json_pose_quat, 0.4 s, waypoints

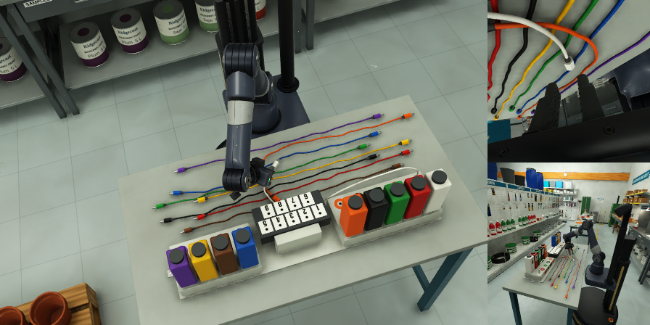R 368 -60 70, -49 51 -71, -71 -70 -1, 24. Base. Camera 1222 -237 1443, -55 7 -83, 27 96 -10
{"arm": {"position": [0.368, -0.060, 0.070], "rotation": [0.150, -0.854, 0.356, 0.349], "gripper": 0.024}, "base": [0.000, 0.000, 0.000]}

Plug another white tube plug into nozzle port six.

{"arm": {"position": [0.331, -0.023, 0.020], "rotation": [0.155, -0.842, 0.379, 0.352]}}
